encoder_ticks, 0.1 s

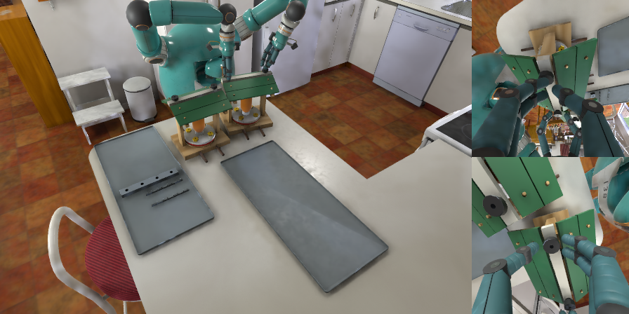R joints 142 52 -95 107 -48 82 103, 340 -34 265, 0 0 -100, -90 44 -1, 35, tips 0 -27 145, 12 25 146, -12 26 146. L joints 141 71 -110 100 -30 78 18, 386 124 281, -20 -37 -91, 89 -46 0, 4, tips 0 11 146, 12 -10 147, -12 -10 146. Torso joints 473. Base. Camera 1319 -614 874, -61 39 -69, 53 85 0
3669,2637,968,3268,1507,2976,3222,35,0,-27,145,12,25,146,-12,26,146,3648,2853,797,3188,1708,2941,2249,4,0,11,146,12,-10,147,-12,-10,146,473,0,0,2048

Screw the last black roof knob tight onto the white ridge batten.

3618,2637,1039,3265,1473,3017,2921,36,0,-27,146,12,25,146,-12,26,147,3649,2855,796,3192,1706,2939,2250,6,0,11,145,12,-15,148,-12,-10,146,472,0,0,2048
